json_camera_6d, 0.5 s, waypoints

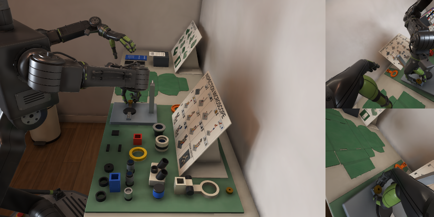R -170 -40 1380, -6 84 54, 87 -23 45, 30, tips 15 25 124, 24 69 125, 6 69 125, -10 40 65, -22 40 58. L -208 -290 1394, 39 88 28, -79 17 59, 96, tips 15 12 123, 21 -106 124, 4 -106 125, -13 -107 122, -28 -104 102. Base. Camera 778, 6 -84 -54
{"right": {"position": [-0.170, -0.040, 1.380], "rotation": [-0.498, -0.495, 0.712, 0.865, -0.231, 0.445], "gripper": 0.030, "thumb": [0.015, 0.025, 0.124], "index": [0.024, 0.069, 0.125], "middle": [0.006, 0.069, 0.125], "ring": [-0.010, 0.040, 0.065], "little": [-0.022, 0.040, 0.058]}, "left": {"position": [-0.208, -0.290, 1.394], "rotation": [-0.465, 0.453, -0.761, -0.793, 0.167, 0.585], "gripper": 0.096, "thumb": [0.015, 0.012, 0.123], "index": [0.021, -0.106, 0.124], "middle": [0.004, -0.106, 0.125], "ring": [-0.013, -0.107, 0.122], "little": [-0.028, -0.104, 0.102]}, "base": [0.000, 0.000, 0.000]}

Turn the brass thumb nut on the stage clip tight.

{"right": {"position": [-0.170, -0.039, 1.380], "rotation": [-0.996, -0.084, 0.011, 0.054, -0.536, 0.843], "gripper": 0.030, "thumb": [0.015, 0.025, 0.124], "index": [0.024, 0.069, 0.125], "middle": [0.006, 0.069, 0.125], "ring": [-0.010, 0.040, 0.066], "little": [-0.021, 0.039, 0.060]}, "left": {"position": [-0.208, -0.290, 1.395], "rotation": [-0.465, 0.452, -0.761, -0.794, 0.166, 0.584], "gripper": 0.096, "thumb": [0.015, 0.012, 0.123], "index": [0.021, -0.106, 0.124], "middle": [0.004, -0.106, 0.125], "ring": [-0.013, -0.107, 0.122], "little": [-0.028, -0.104, 0.102]}, "base": [0.000, 0.000, 0.000]}
